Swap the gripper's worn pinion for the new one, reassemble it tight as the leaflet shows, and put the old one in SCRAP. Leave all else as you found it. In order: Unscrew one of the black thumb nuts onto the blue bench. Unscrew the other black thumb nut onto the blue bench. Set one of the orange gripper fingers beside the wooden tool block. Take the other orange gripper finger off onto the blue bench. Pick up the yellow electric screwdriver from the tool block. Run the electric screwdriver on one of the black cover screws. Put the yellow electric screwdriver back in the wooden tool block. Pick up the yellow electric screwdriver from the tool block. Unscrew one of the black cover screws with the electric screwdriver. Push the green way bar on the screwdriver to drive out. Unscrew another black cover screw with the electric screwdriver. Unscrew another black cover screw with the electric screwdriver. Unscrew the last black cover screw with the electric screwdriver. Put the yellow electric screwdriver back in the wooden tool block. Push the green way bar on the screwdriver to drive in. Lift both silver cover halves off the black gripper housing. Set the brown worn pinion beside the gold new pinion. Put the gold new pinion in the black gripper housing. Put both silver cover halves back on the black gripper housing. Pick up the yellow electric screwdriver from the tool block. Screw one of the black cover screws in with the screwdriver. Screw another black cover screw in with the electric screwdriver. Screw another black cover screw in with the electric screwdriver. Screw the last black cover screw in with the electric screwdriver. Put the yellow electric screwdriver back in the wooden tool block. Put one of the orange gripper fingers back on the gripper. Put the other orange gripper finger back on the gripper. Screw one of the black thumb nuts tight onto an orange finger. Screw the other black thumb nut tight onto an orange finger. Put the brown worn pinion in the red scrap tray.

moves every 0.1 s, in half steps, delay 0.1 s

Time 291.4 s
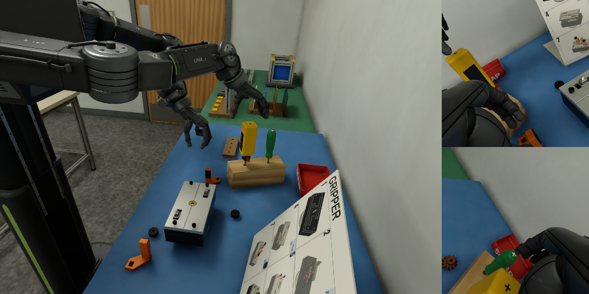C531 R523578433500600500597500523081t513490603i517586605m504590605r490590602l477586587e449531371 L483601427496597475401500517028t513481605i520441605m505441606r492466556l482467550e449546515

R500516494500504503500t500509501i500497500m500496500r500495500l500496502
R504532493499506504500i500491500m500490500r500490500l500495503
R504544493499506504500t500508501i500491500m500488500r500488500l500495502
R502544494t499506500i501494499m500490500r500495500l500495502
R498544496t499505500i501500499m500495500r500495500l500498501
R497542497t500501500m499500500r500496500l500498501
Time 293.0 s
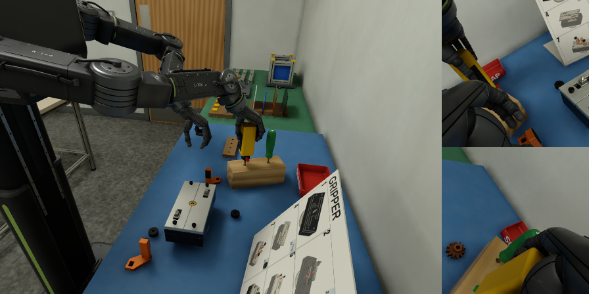C531 R524596432498600499598503519038t513512604i518563605m503563605r489562603l477561592e447540377 L483601427496597475401500517028t513481605i520441605m505441606r492466556l482467550e449546515

Rt502532490i500482496m501489498l500499500
Ri500480495l500497500
hold
R497500497500498500500i500481495
L499498499500498500500
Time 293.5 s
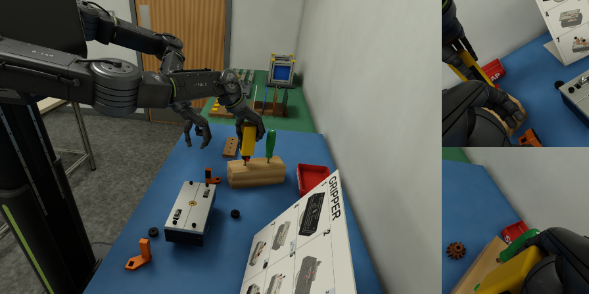C531 R524596432497600500598503519036t514514604i518563605m504563605r489563602l477559592e447540377 L483601427496597475401500517028t513481605i520441605m505441606r492466556l482467550e449546515

hold
hold
hold
hold
hold
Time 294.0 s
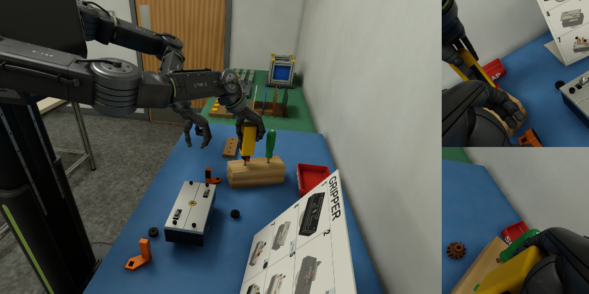C531 R524596432497600500598503520036t513514604i518563605m504563605r489563602l477558592e447540377 L483601427496597475401500516028t513481605i520441605m505441606r492466556l482467550e449546515

hold
hold
R494466498
R494430498t501533489i499482496m500490497r501495499
R497400497e511446478
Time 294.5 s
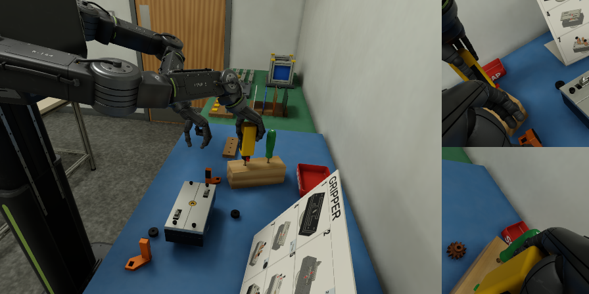C531 R524595432497600500598503520036t513514604i518563605m504563605r489563602l477558592e447540376 L483601427496597475401500516028t513481605i520441605m505441606r492466556l482467550e449546515

R495392493
R486398474500496500500
R476410452500490500500
R467424420501484499500 L497500497
R459434399501480499500
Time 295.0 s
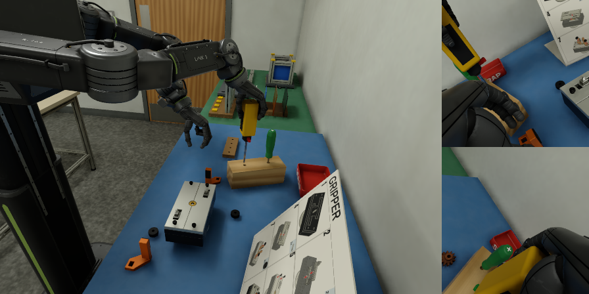C531 R522573427498600500597502523036t513514604i518563605m504563605r490563602l477558592e449528362 L483601427496597474401500516028t513481605i520441605m505441606r492466556l482467550e449546515

R450444391500478500500
R441452397500478500500e466486379
R430466414500476500500e461492390
R418480433500476500500e454498398
R402500453500476500500e454510413
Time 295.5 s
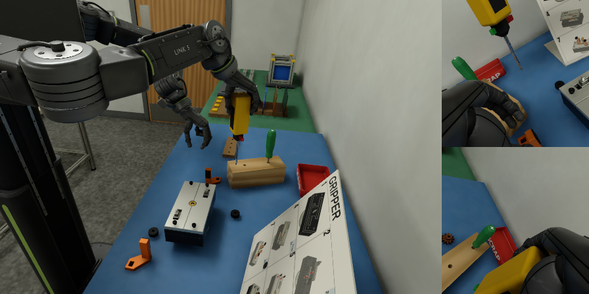C531 R512564408499600500593501537036t513514604i518563605m504563605r490563602l477558592e444526340 L483602426496597475401500516028t513481605i520441605m505441606r492466556l482467550e449546515

R388516470500476500500e453514423
R379528483500476500500e450518429
R378534490499476501500
R401536495500480503500
R430536497500486503500 L497498500
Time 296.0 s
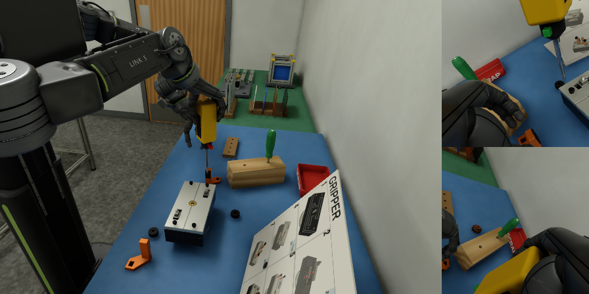C531 R489567401501600500585499553036t513514604i518563605m504563605r490563602l477558592e433529322 L483602426496597475401500516028t513481605i520441605m505441606r492466556l482467550e449546515

R463524499
R483512501
hold
hold
hold
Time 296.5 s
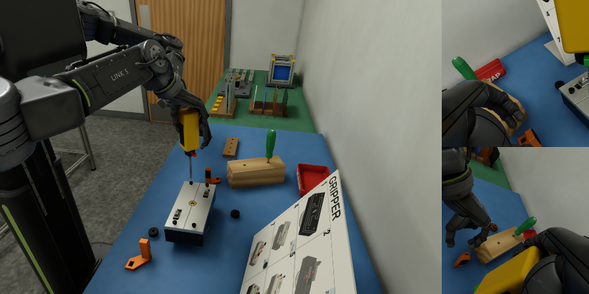C531 R480573401500600500582500558036t513514604i518563605m504563605r490563602l477558592e429532319 L483602426496597475401500516028t513481605i520441605m505441606r492466556l482467550e449546515

R497498500
R497502500499498501500
R497510500
R497516500
R497518500
R497518500
